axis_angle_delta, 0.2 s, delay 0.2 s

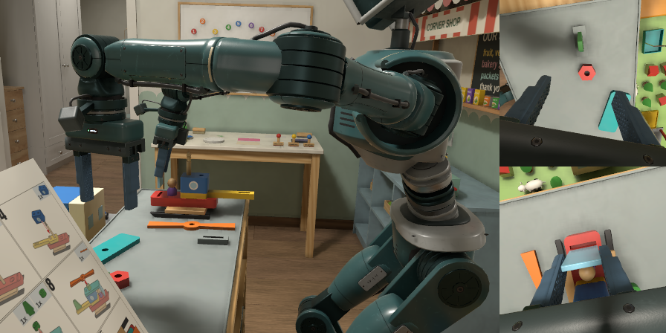R 569 -2 118, 21 0 -98, 11 -99 2, 39. L 517 403 178, -1 -1 -100, 96 -26 -1, 74. Base. Camera 229 1005 391, 11 -96 -24, -99 -13 3

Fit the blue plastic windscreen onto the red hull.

right position: 0.0 0.0 -0.7; rotation: 0.08 -0.35 0.93 0.2; gripper: 2.9
left position: 0.0 0.0 0.0
base: 0.0 0.0 0.0
